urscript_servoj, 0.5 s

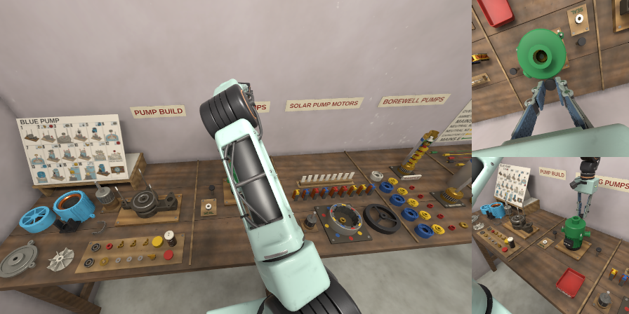R joints -16 56 -37 64 32 70 169, 662 -27 213, -1 0 -100, 13 99 0, 26. Torso joints 436. Base. Camera 3 119 779, 73 -14 -66, -19 -98 0
servoj([-0.2778, 0.9781, -0.6411, 1.1131, 0.5553, 1.2190, 2.9452])
rq_move(207)
set_torso([0.436])
set_base([0.000, 0.000, 0.0000])

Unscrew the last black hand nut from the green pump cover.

servoj([-0.2043, 0.9300, -0.4756, 1.1240, 0.4011, 1.1776, 2.1616])
rq_move(218)
set_base([0.000, 0.000, -0.0001])
